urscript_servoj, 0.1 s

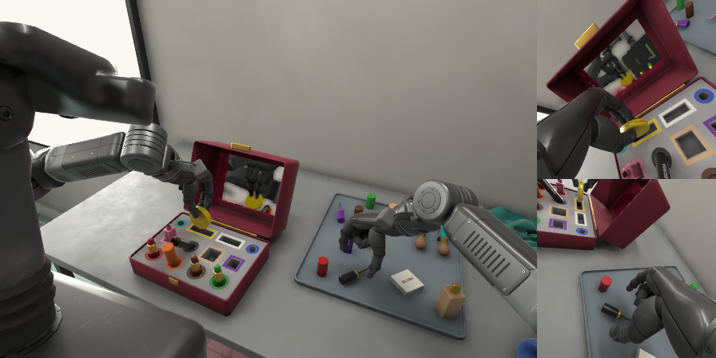R joints 108 69 -92 102 113 -59 -16, 508 -261 65, -15 14 -98, 68 73 0, 45, tips 15 5 124, 15 88 125, 7 44 74, -10 40 66, -22 39 59. L joints 98 37 -69 121 61 -96 69, 496 93 106, -3 1 -100, -99 13 3, 8, tips 15 -34 124, 24 -57 126, 6 -57 126, -10 -42 56, -22 -41 51. Torso joints 145. Base. Camera -7 -254 559, 80 29 -53, 34 -94 0
servoj([1.8823, 1.2010, -1.6032, 1.7741, 1.9801, -1.0349, -0.2757]) # right
rq_move(135) # right
set_thumb([0.015, 0.005, 0.124]) # right
set_index([0.015, 0.088, 0.125]) # right
set_middle([0.007, 0.044, 0.074]) # right
set_ring([-0.010, 0.040, 0.066]) # right
set_little([-0.022, 0.039, 0.059]) # right
servoj([1.7080, 0.6472, -1.2070, 2.1053, 1.0660, -1.6819, 1.1994]) # left
rq_move(233) # left
set_thumb([0.015, -0.034, 0.124]) # left
set_index([0.024, -0.057, 0.126]) # left
set_middle([0.006, -0.057, 0.126]) # left
set_ring([-0.010, -0.042, 0.056]) # left
set_little([-0.022, -0.041, 0.051]) # left
set_torso([0.145])
set_base([0.000, 0.000, 0.0000])

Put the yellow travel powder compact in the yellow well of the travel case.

servoj([1.8597, 1.2036, -1.6091, 1.7786, 1.9674, -1.0087, -0.2750]) # right
rq_move(150) # right
set_thumb([0.015, 0.011, 0.124]) # right
set_index([0.016, 0.082, 0.125]) # right
set_little([-0.021, 0.039, 0.059]) # right
servoj([1.6976, 0.6533, -1.2117, 2.1266, 1.0385, -1.6747, 1.2177]) # left
rq_move(255) # left
set_thumb([0.016, -0.046, 0.120]) # left
set_index([0.022, -0.050, 0.124]) # left
set_middle([0.005, -0.052, 0.123]) # left
set_ring([-0.011, -0.042, 0.056]) # left
set_little([-0.021, -0.040, 0.051]) # left
set_base([0.000, 0.000, 0.0001])
